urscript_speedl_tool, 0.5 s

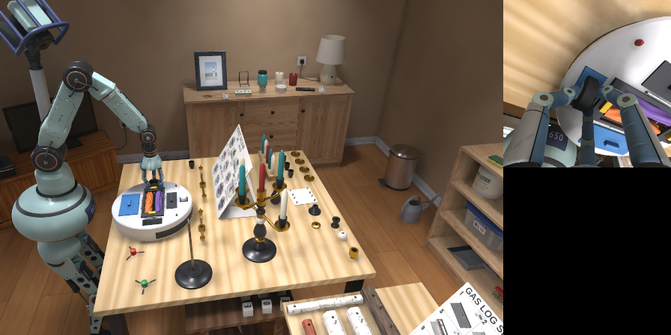R -439 985 1416, -1 100 -3, 17 -3 -98, 21, tips 0 -20 147, 15 10 148, -15 10 148. Base. Camera 1080, 1 53 85, 100 -2 0

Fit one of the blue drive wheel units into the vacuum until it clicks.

speedl(in_tool([0.001, -0.001, 0.009, 0.00, 0.00, 0.00]), a=5)
rq_move(244)
set_thumb([0.000, -0.017, 0.011])
set_index([0.015, 0.013, 0.005])
set_middle([-0.012, 0.007, 0.001])
set_base([0.000, 0.000, 0.000])
